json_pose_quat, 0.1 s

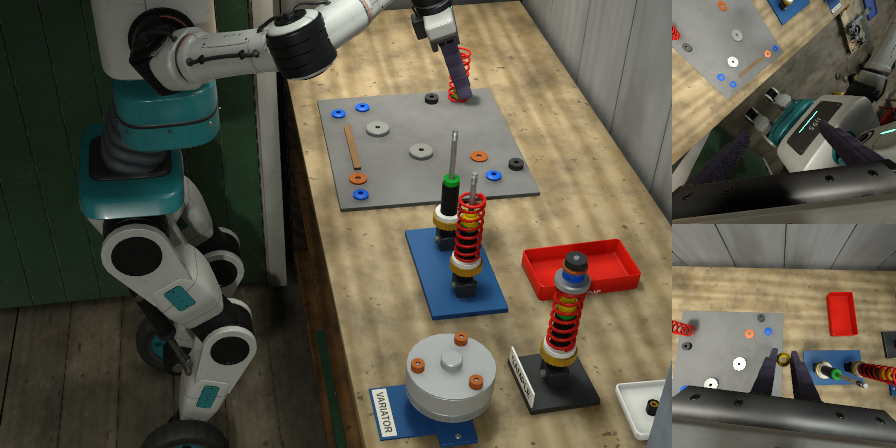R 559 -263 254, 34 -5 -94, -18 -98 -1, 24. L 276 92 466, -28 -31 -91, -51 -76 42, 128. Base. Camera 76 -1685 1124, 14 77 -62, 98 -18 -1
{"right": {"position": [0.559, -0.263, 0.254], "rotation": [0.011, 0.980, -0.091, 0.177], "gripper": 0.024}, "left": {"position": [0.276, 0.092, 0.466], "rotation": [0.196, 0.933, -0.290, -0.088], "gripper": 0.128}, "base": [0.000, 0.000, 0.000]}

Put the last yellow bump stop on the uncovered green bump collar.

{"right": {"position": [0.544, -0.306, 0.283], "rotation": [0.021, 0.977, -0.124, 0.172], "gripper": 0.000}, "left": {"rotation": [0.195, 0.933, -0.290, -0.088]}}
